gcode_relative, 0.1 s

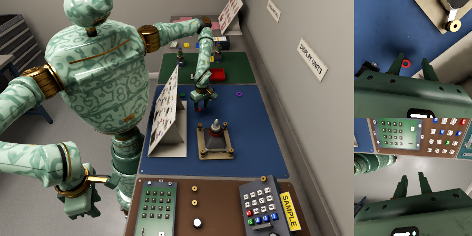R 517 -299 312, 0 0 -100, 88 -47 0, 30. L 276 367 72, 0 0 -100, -22 -98 0, 48. Base. Camera 837 -256 848, -55 44 -71, 66 75 -5

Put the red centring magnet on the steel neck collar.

T2 G91 G1 X-12.9 Y6.2 Z-9.6 A0.0 B0.0 C0.3 S48.2
